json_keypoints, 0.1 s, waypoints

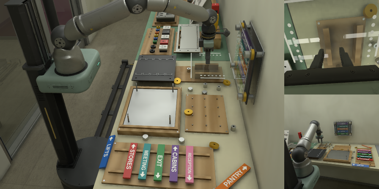R 715 154 65, 3 0 -100, -1 -100 0, 40. Base. Camera 605 -1140 786, -15 79 -59, 99 14 -7
{"arm": {"points": [711.1, 154.5, 185.1, 715.4, 183.8, 65.0, 715.1, 124.1, 65.3]}, "base": [0.0, 0.0, 0.000]}

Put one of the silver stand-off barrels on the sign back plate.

{"arm": {"points": [632.4, 145.5, 180.7, 647.2, 174.2, 61.7, 646.9, 117.4, 61.5]}, "base": [0.2, -0.6, 0.000]}
